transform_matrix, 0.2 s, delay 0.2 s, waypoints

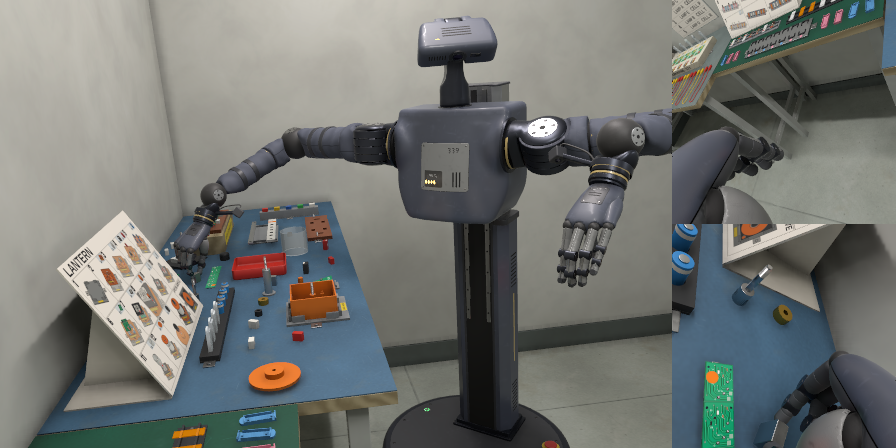R 391 -634 28, 2 -14 -99, 99 13 0, 6, tips 15 32 124, 16 62 125, 6 44 72, -10 40 63, -21 39 57. L 420 391 194, 0 0 -100, -98 17 0, 96, tips 15 12 123, 21 -106 124, 4 -106 125, -13 -107 122, -28 -104 102. Base. Camera 1399 632 555, -77 -58 -26, -58 81 -9
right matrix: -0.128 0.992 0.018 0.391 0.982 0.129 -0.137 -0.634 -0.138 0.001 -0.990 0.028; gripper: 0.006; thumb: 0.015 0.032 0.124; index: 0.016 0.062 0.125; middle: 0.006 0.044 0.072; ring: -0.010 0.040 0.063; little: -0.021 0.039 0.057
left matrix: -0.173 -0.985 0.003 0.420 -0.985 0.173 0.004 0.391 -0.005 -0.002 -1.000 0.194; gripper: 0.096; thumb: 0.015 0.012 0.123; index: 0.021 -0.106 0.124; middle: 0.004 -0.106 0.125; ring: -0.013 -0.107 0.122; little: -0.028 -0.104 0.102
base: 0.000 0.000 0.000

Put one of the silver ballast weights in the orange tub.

right matrix: -0.129 0.992 0.016 0.395 0.982 0.130 -0.137 -0.628 -0.138 -0.002 -0.990 0.072; gripper: 0.000; thumb: 0.016 0.044 0.120; index: 0.017 0.050 0.121; middle: 0.007 0.044 0.065; ring: -0.010 0.041 0.057; little: -0.021 0.039 0.052
left matrix: -0.172 -0.985 0.002 0.420 -0.985 0.172 0.005 0.391 -0.005 -0.001 -1.000 0.194
base: 0.000 0.000 -0.001
